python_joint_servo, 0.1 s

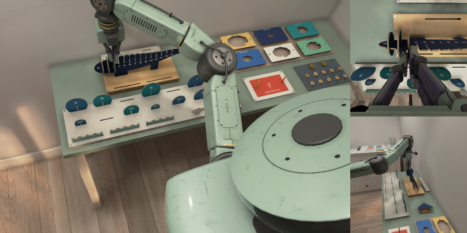R joints 22 101 -79 73 98 -104 -126, 801 158 131, 0 -1 -100, -1 -100 1, 2. Torso joints 555. Base. Camera 48 266 971, 47 -24 -85, -31 -94 9
arm.servo_j([0.381, 1.771, -1.376, 1.277, 1.702, -1.817, -2.201])
arm.gripper.move(0.002)
torso.move(0.555)
base.move(0.000, 0.000, 0.000)

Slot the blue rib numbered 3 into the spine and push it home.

arm.gripper.move(0.017)
